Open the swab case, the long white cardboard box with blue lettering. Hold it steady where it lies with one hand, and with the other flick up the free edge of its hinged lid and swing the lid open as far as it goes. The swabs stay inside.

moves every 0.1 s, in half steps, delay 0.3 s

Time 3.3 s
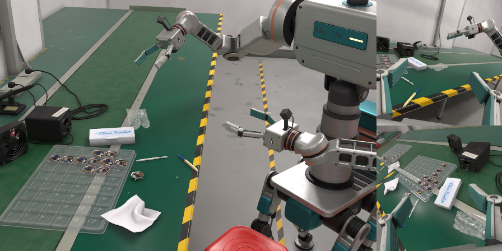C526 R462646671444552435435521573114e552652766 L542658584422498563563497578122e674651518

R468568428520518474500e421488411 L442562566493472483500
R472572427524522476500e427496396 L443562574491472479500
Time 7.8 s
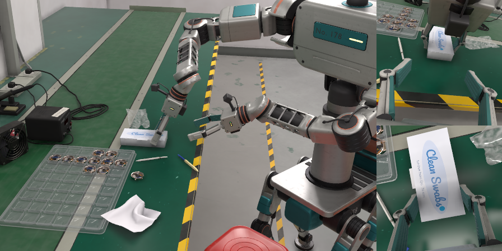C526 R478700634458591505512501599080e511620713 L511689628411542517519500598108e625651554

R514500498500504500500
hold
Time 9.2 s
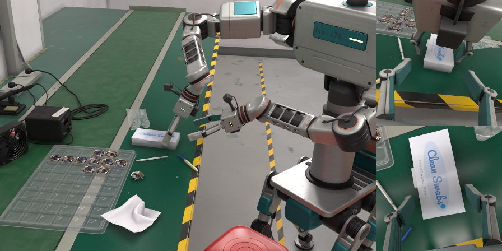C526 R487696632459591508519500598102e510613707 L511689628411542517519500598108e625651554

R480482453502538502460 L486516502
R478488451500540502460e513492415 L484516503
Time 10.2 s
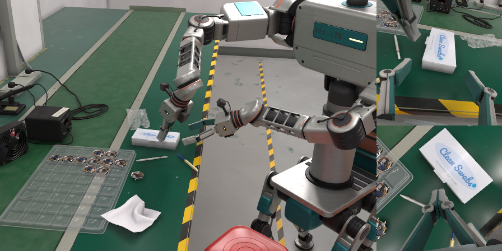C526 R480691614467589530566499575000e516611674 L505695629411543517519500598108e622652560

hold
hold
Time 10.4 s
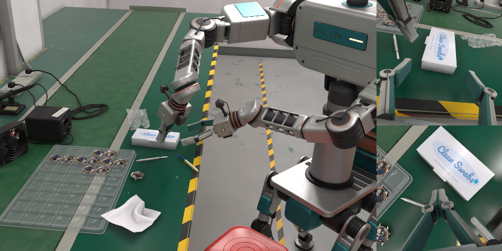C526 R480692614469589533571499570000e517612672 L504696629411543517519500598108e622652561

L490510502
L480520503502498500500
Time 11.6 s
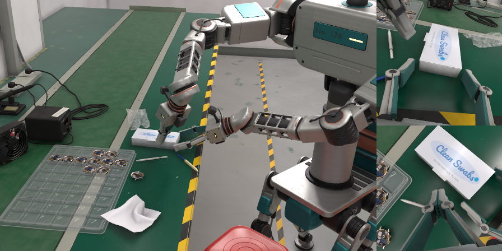C526 R480693614469589533572499569000e517612672 L498703631411542517518499598097e620654568

hold
hold
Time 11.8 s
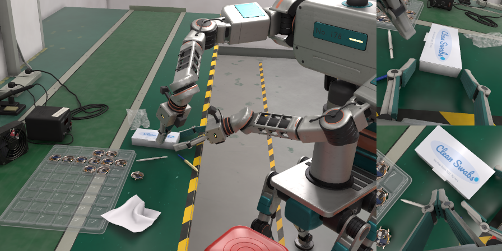C526 R480693614469589533572499569000e517612672 L498703631411542517518499598081e620654568

L500500500500500500496
hold
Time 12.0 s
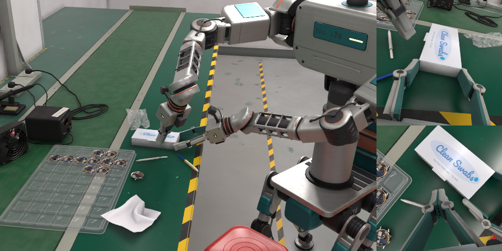C526 R480693614469589533572499569000e517612672 L498703631411542517518499598080e620654568

hold
R496510503
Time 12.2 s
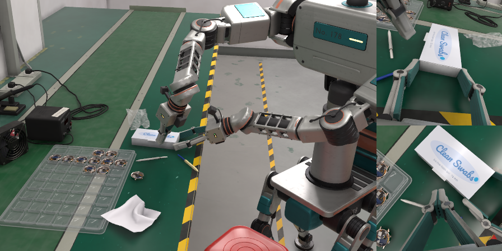C526 R480693614469589533572499569000e517612672 L498703631411542517518499598080e620654568

R493520505
R491526509
R489526510498498502500e499506506
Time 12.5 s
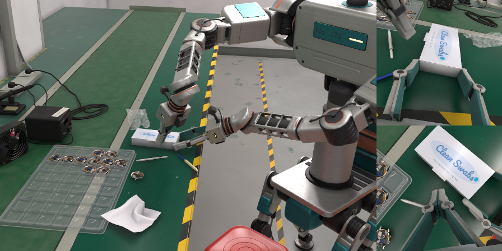C526 R480693614469589533572499569000e517612672 L498703631411542517518499598080e620654568

R489522510e497502509
R490522512e497502507
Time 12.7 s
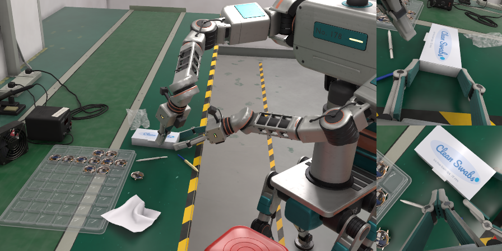C526 R479695614469589533572499569000e517614672 L498703631411542517518499598080e620654568

R484524517e497508509
R479524520
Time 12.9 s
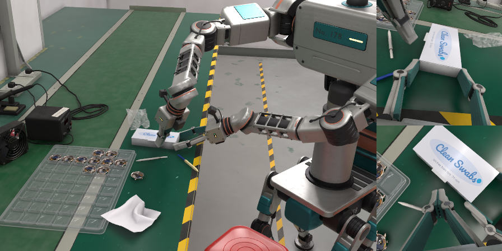C526 R478697615468589533572500570000e517614673 L498703631411542517518499598080e620654568

R484512517
R493496509
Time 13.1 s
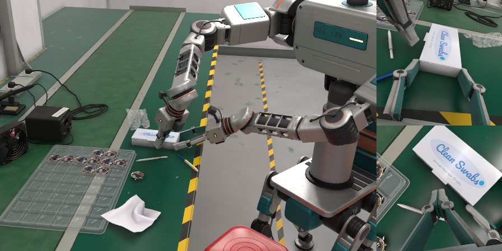C526 R477699616468589532571500570000e516614673 L498703631411542517518499598080e620654568

R500480502
R501468504
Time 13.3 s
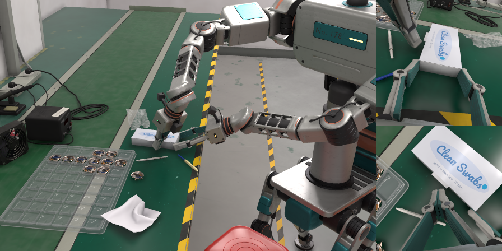C526 R475701618468589532572500570000e516615674 L498703631411542517518499598080e620654568

R502460510
R503450518
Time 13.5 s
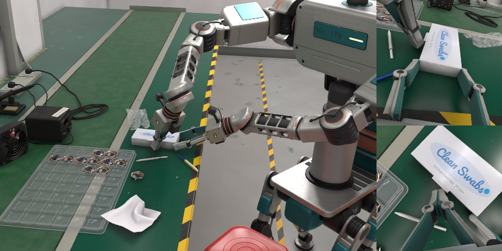C526 R475700619468589532571501570000e516614675 L498703631411542517518499598080e620654568

R505440534
R510436549
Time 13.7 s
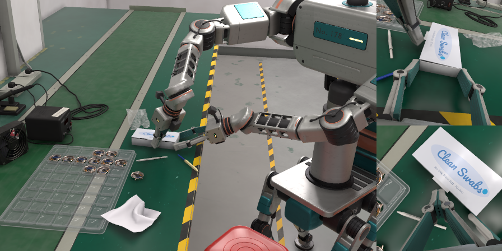C526 R475698619468589532571501570000e515612676 L498703631411542517518499598080e620654568

R510440565
R514448573
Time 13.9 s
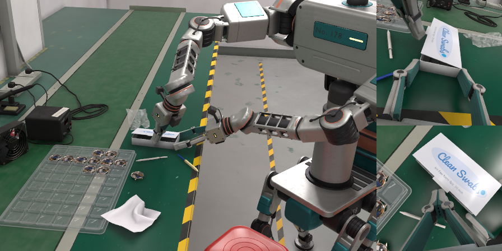C526 R475693621468589532571501570000e514608680 L498703631411542517519499598080e620654568

R515464579
R513478581
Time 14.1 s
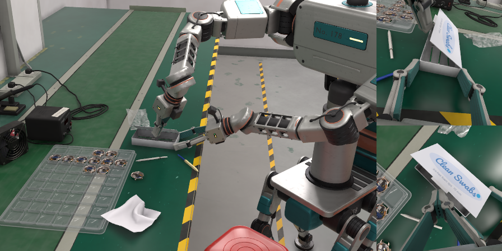C526 R476687626467589532571501570000e512604686 L498703631411542517518499598080e620654568

R511496581
R508508578
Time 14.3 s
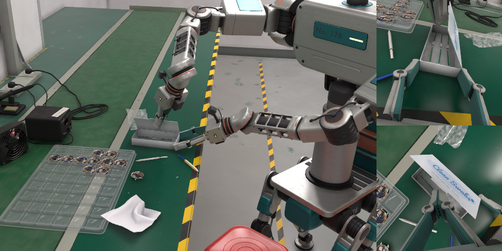C526 R477682632467589532571501570000e511601694 L498703631411542517518499598080e620654568

R505520572
R502524564
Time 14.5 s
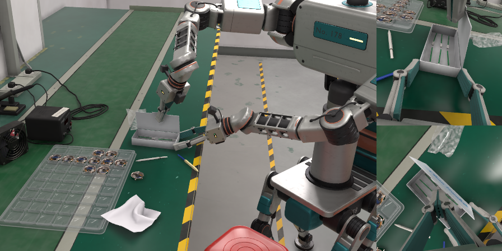C526 R479681640467589532571501570000e510600701 L498703631411542517518499598080e620654568

R500526553
R498524539
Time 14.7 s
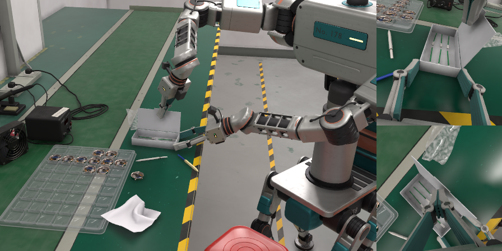C526 R479682647467589532571501570000e510600708 L498703631411542517518499598080e620654568

R498518527
R499514516
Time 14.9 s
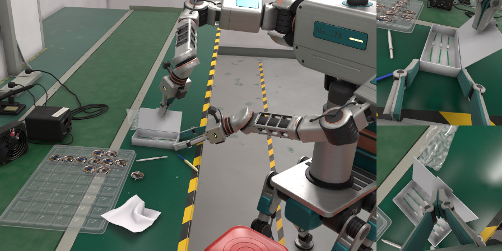C526 R480684652468589532571501570000e510601712 L498703631411542517518499598080e620654568

R500508510
hold
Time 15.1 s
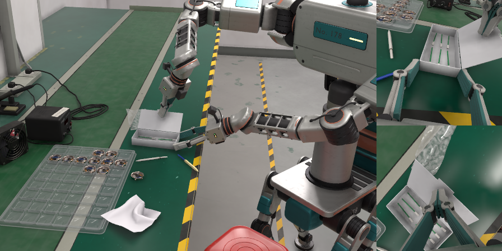C526 R479686656468589532571501570000e510602715 L498703631411542517518499598080e620654568

hold
hold
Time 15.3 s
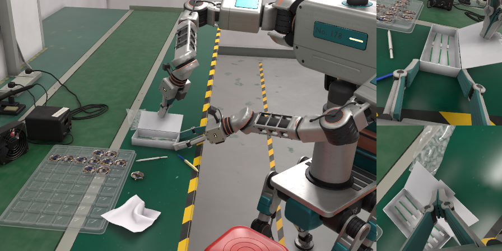C526 R479687657468589532571501570000e510603716 L498703631411542517518499598080e620654568

R499490484500498498500 L500500500500500500525
R498480464500492498515
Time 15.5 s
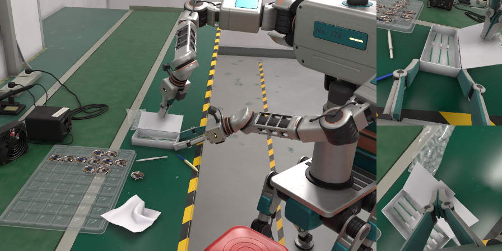C526 R479687657468589532571501570000e510603716 L498703631411542517518499598080e620654568

R498478439500480498500
R499484427499470496528 L502500498
R499494415497462494500 L512494498
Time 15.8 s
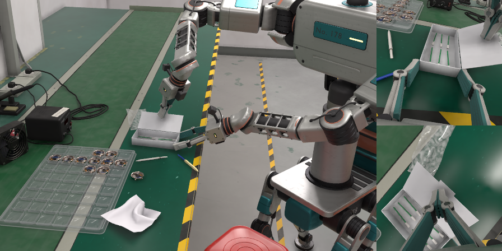C526 R479687656468589532571500571000e510602714 L498703631411542517518499598080e620654568

R498500409497458494500 L523488494500500500504
R498510411497458494500 L537476492
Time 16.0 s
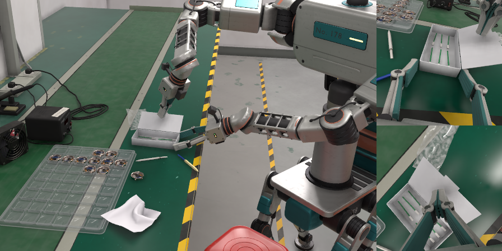C526 R479685650467590530566500575011e510601710 L498703631411542517518499598105e620654568

R495518420495458495500 L545468491500500500503
R492528435495458495500 L549456492
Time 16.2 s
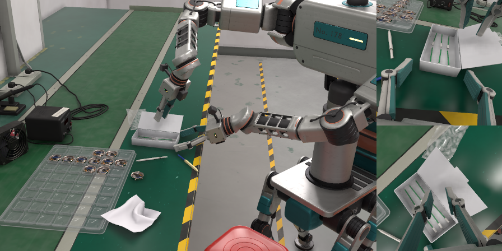C526 R479684643465590525557499582028e510601706 L499702630411542517518499598108e621654566

R488536449495458495500 L551450492
R484544466495466497500 L547444492
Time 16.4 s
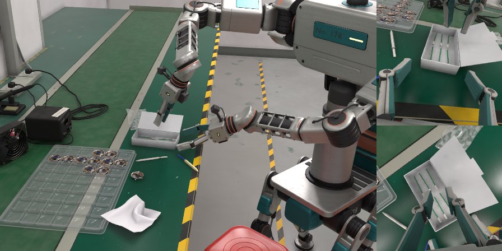C526 R479685635464591520545498589028e510603702 L502700630411542517518499598112e622654562

R483550480497476496500 L541446491
R484546490498486498500 L532452495
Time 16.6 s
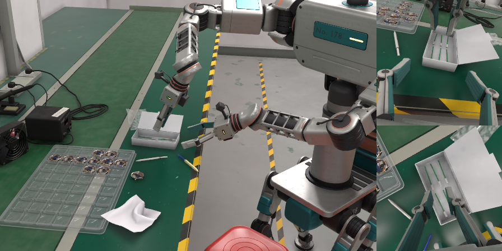C526 R478688629463592514533499594028e510605700 L507696629411542517518499598112e624654558

R485540496 L524460496
R490528500 L514474498
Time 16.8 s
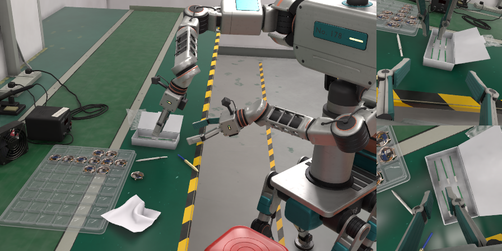C526 R476692626463593509523499597028e510607700 L511691628411542517518499598112e626652554

R492522501
R494512501
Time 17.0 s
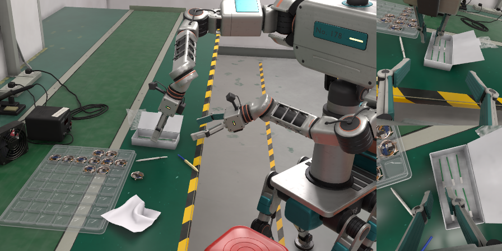C526 R475696625464593508519499598028e510610699 L514687628411542517518499598112e626651551

hold
hold
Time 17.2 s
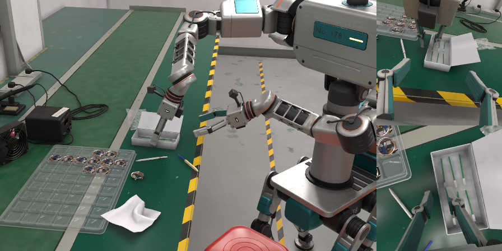C526 R474698625464593508519499598028e510611699 L515684627411542517518499598112e627651551

R500500502500500500472
hold
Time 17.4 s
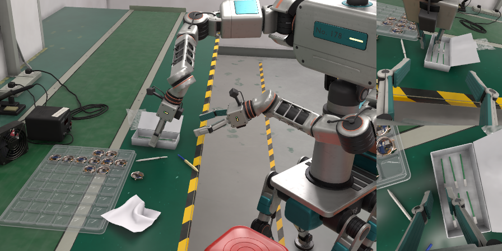C526 R473700625464593507519500598028e510612699 L515684627411542517518499598112e627651551

R500500500
hold
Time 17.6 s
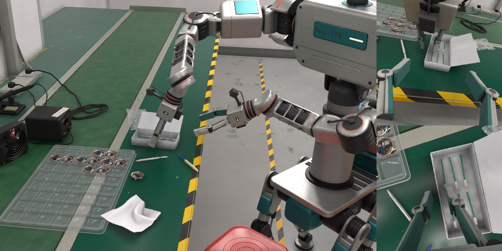C526 R473699625464593507519500598028e510612699 L515684627411542517518499598112e626651551

hold
hold
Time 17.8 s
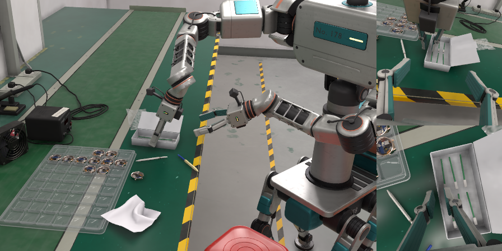C526 R473700625464593507519500598002e510612699 L515684627411542517518499598112e627651551

hold
hold
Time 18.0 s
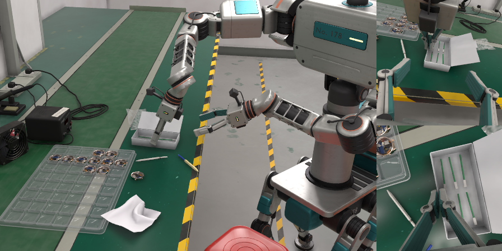C526 R473700625464593507519500598001e510612699 L515684627411542517518499598112e627651551

R484500501500496500500
R466498503500490500500
R444498505500486500500
R432500505498482500500
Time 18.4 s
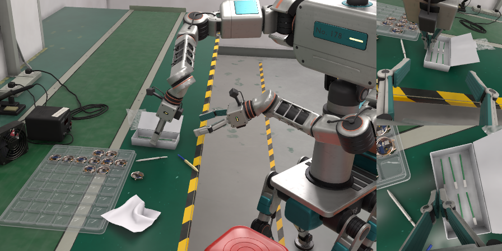C526 R473700625463593507518500598001e510612699 L515684627411542517518499598112e626651551

R420500507498478502500
R412500508498476502500
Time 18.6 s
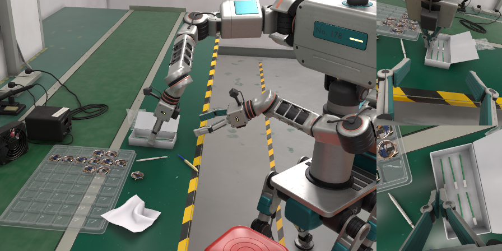C526 R468699626463593506514499599001e510612700 L515684627411542517518499598112e627651551

R408500509500474502500
R408498509500474500500
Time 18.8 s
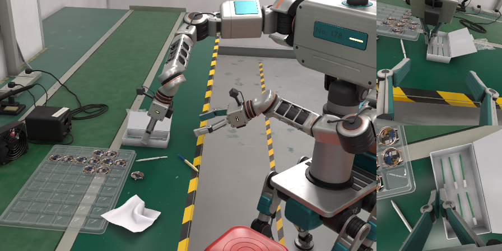C526 R461699626463593503508500600001e510612700 L515684627411542517518499598112e627651551

R416498507500476502500
R424500508498480502500
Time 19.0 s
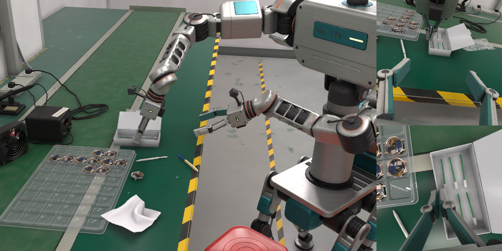C526 R453699627463593500500500600001e510613700 L515684627411542517518499598112e627651551

R438500506498482502500
R452500506498486502500
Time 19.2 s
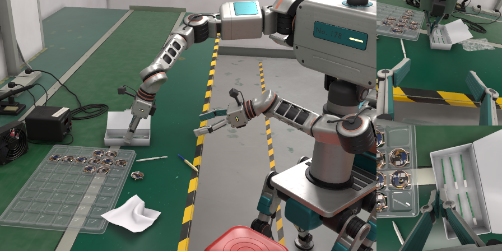C526 R445699628463593498492499600001e511614699 L515684627411542517518499598112e627651551

R472500502
hold
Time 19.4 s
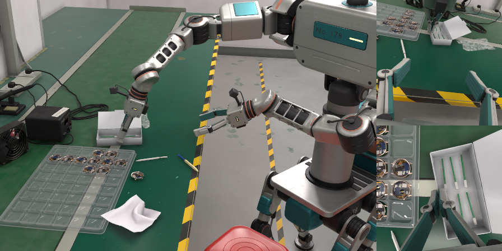C526 R439699628463593495486500599001e511615697 L515684627411542517518499598112e626651551

hold
R498500500500500500500
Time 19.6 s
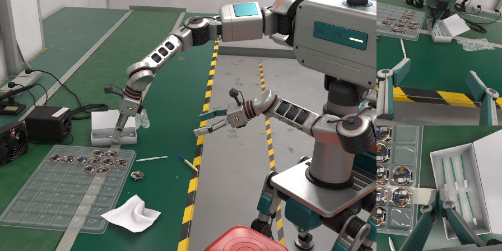C526 R436699629463593494483500599001e511616696 L515684627411542517518499598112e626651551

hold
hold
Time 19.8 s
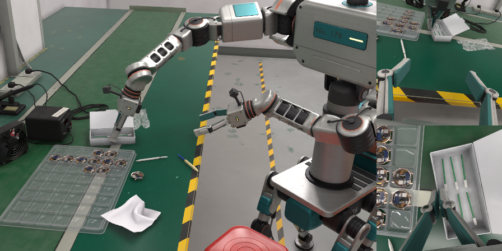C526 R435699629463593493483500599001e511616696 L515684627411542517518499598112e626651551

R502500500500500500516
R502496500
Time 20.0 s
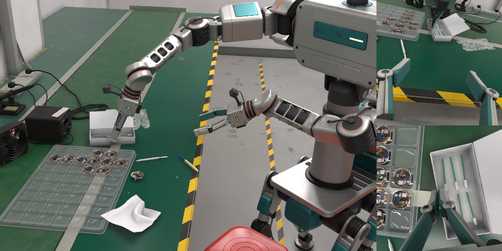C526 R435699629463593493483500599001e511616696 L515684627411542517518499598112e626651551

R506482501
R512464502
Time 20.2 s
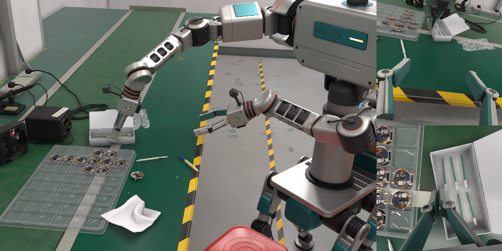C526 R435699629463593493483500599001e511616696 L515684627411542517518499598112e627651551

R519448503
R523436504502500498511
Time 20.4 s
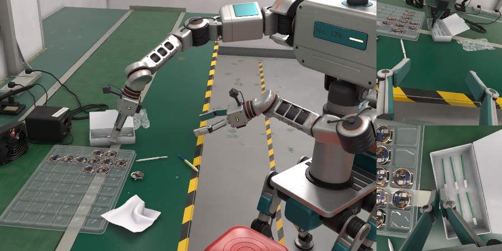C526 R436699629463593493483500599021e511616697 L515684627411542517518499598112e627651551

R525426504
R527422504502500498528
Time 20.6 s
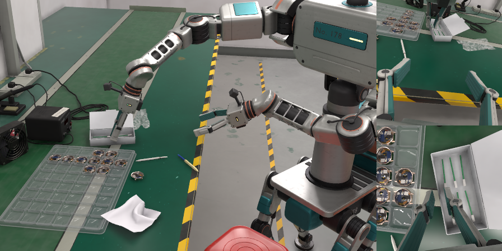C526 R437694629463593493483500599022e510613699 L515684627411542517518499598112e627651551

R525424504
R521430505500500500524
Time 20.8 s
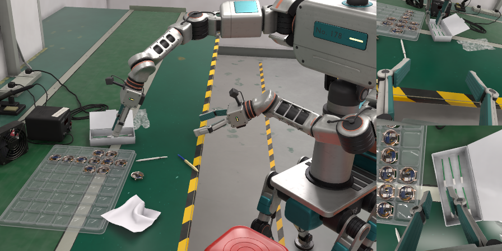C526 R439688629463593494483500599033e510609702 L515684627411542517518499598112e627651551

R515442504
R512454502
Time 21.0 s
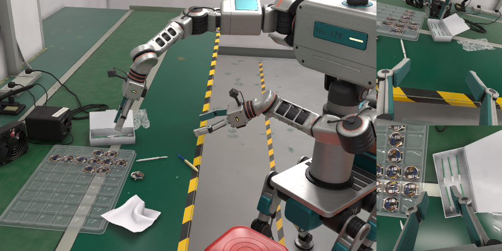C526 R442680630463593494483500599061e510605704 L515684627411542517518499598112e627651551

R508470501
hold
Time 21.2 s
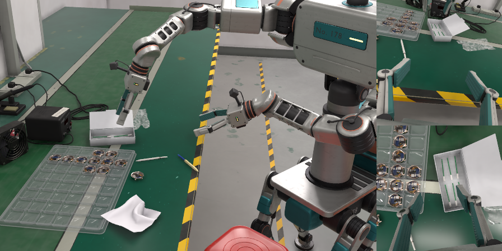C526 R443675630463593494483500599070e510602706 L515684627411542517518499598112e627651551

hold
hold
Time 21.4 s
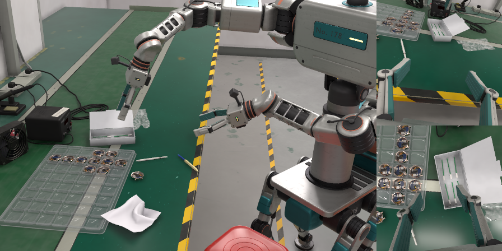C526 R444671630463593494483500599070e510600707 L515684627411542517518499598112e627651551

hold
hold
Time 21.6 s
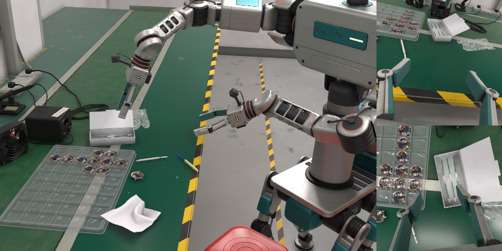C526 R444671630463593494483500599070e510600707 L515684627411542517518499598112e627651551

hold
hold
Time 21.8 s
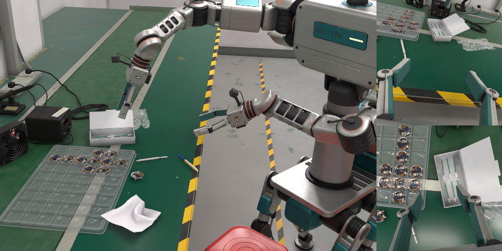C526 R444671630463593494483500599070e510600707 L515684627411542517518499598112e627651551

hold
hold
